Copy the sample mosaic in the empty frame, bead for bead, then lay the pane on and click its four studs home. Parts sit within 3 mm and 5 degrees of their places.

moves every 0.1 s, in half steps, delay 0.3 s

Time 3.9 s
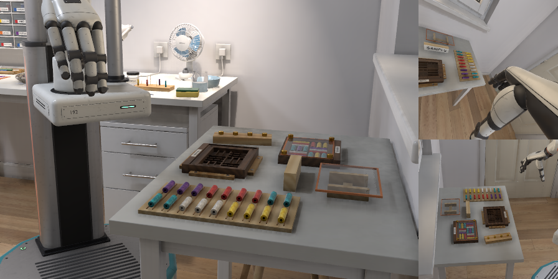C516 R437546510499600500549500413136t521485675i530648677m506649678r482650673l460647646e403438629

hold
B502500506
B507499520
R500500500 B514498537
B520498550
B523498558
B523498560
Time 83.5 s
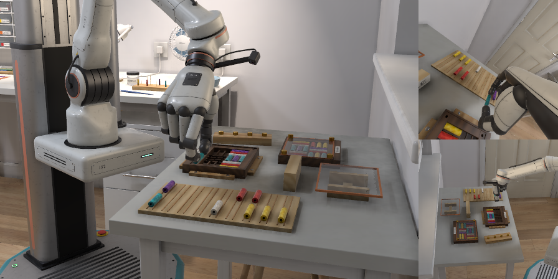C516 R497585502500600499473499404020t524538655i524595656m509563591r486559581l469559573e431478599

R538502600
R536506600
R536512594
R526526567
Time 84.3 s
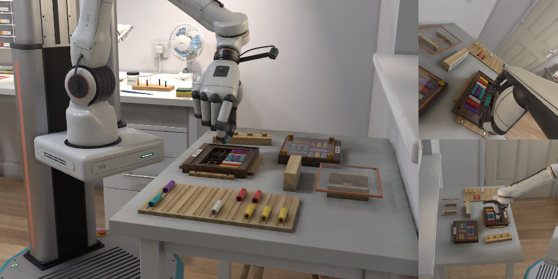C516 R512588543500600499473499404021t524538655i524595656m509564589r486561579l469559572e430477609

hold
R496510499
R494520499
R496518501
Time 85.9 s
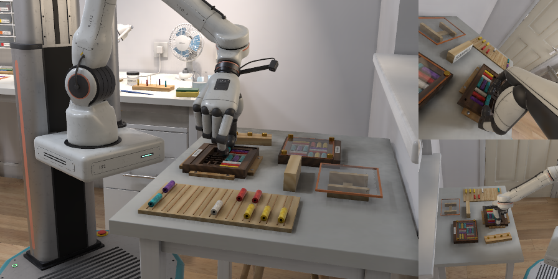C516 R513595545500600501473501404021t524538655i524596657m509564589r486561579l469559572e433478608

R501456453m500499507r500496504l500498505
R505464421m500497511r500496506l501496506
R504478402m500498511r500498508l501498507
R504488400m500500508
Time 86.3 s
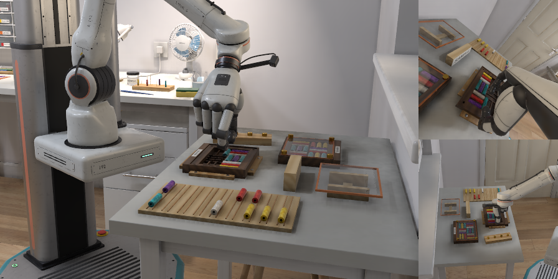C516 R513591544500600500473500404024t524535655i524598656m509564589r486561580l469559572e432477608

R506496400m500501505r500500503l501500503
R506498398r500500503l501500502
R506498398r500500503l501500503
R504498398r500500503
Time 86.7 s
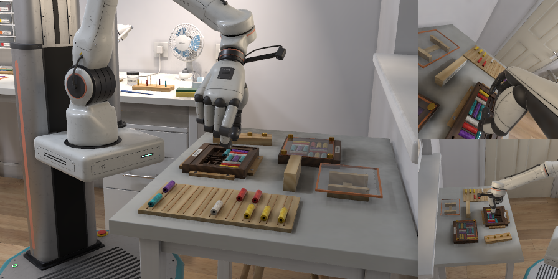C516 R514586524499600502473501404025t523534654i523599657m509561602r486557588l469556580e436479602

R506498400r500500503l500500502
R506498400
R506498398l500500501
R506500400m500500501
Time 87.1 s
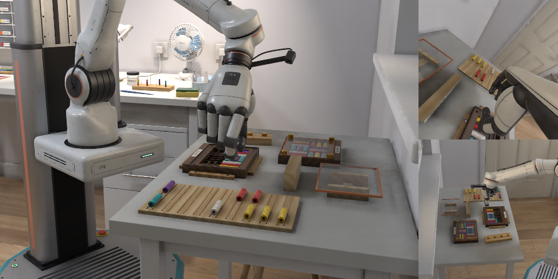C516 R516586502499600502473502404026t523534654i523599657m509562605r486557592l470555583e444483592

R506502400
R504506400
R505518404
R506534414
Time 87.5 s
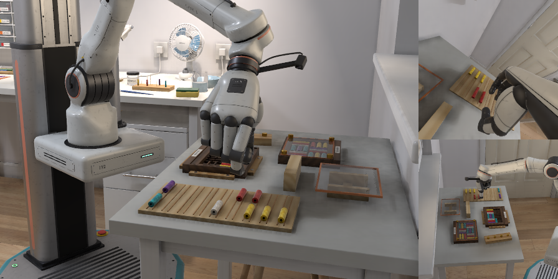C516 R518586480499600502473502404026t523534654i523599657m509562605r486557594l470555584e450491580

R505544447
R501542476
R501524496495498497500
hold
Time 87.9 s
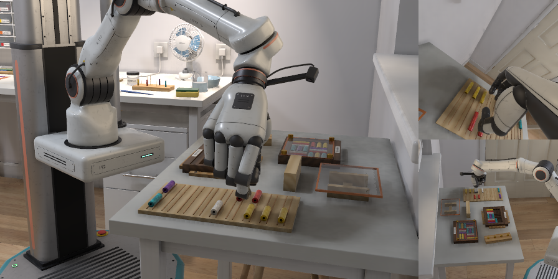C516 R519590459499600502473502404026t523534654i523599657m509562606r486557594l470555584e457503566

hold
hold
hold
hold
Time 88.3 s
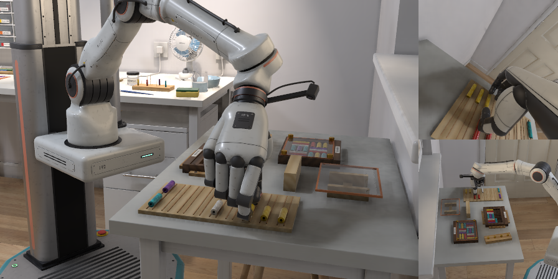C516 R520596456500600501474501403026t523534654i523599657m509562606r486557594l470555584e457505564

R498498498500502500500t501506500i501495500
R497498496
Ri501495500
Rt500499500i500499500
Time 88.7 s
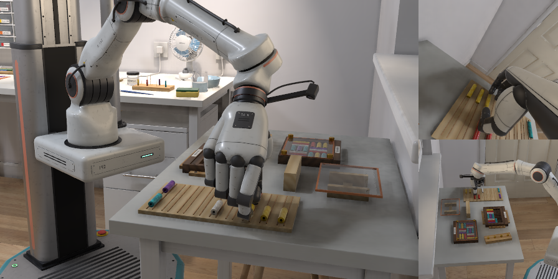C516 R520596456500600500474501403026t523534654i523599657m509562606r486557594l470555584e457505564

R498500500t500501499i500497498m500500498r500500499l501500499
Rt500504498i500495497m500499495r500500496l501501496
Rt500505498i501494498
R498494502m500500495r500500496l501501496
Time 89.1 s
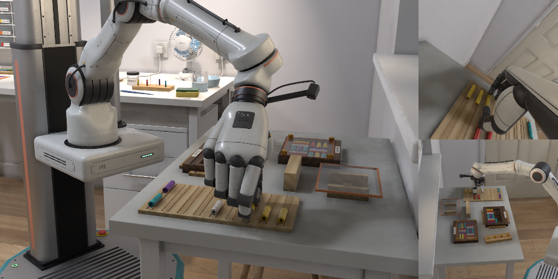C516 R520596455500600501473501404021t524537655i524595657m509562606r486557594l470555584e458506564

R497476507t500506498m500500495r500500496l501501497
R498456514i501494498r500500496l501501497
R494450543m500500496r500501496l500501497
R490456574m500500496r500501496l500500497
